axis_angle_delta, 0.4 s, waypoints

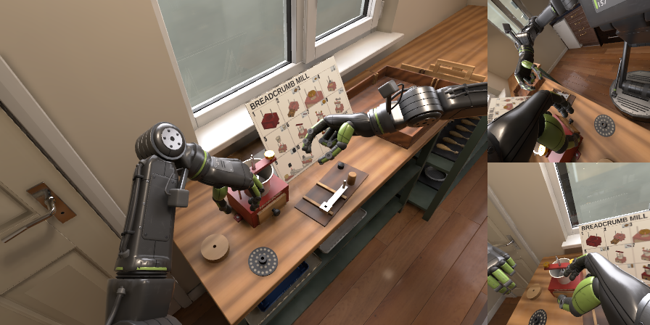R 470 -151 253, 14 78 -62, 98 -18 0, 36, tips 15 21 124, 24 72 125, 6 73 125, -10 40 66, -21 39 59. L 494 65 228, 1 -1 -100, 46 89 0, 39, tips 14 -20 125, 24 -73 126, 6 -74 125, -10 -40 66, -21 -39 59. Base. Camera 184 225 682, 62 -38 -69, -62 -77 -13

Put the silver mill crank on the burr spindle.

right position: 0.1 0.0 -0.1; rotation: 0.19 0.91 -0.37 0.1; thumb: 0.0 0.1 0.0; index: 0.0 -0.1 0.0; middle: 0.0 0.0 0.0; ring: 0.0 0.0 0.0; little: 0.0 0.0 0.0
left position: 0.1 0.0 -0.1; rotation: 0.31 0.79 -0.54 0.1; gripper: 3.9; thumb: 0.0 0.0 0.0; index: 0.0 0.0 0.0; middle: 0.0 -0.1 0.0; ring: 0.0 0.0 0.0; little: 0.0 0.0 -0.1
base: -5.3 3.0 0.0
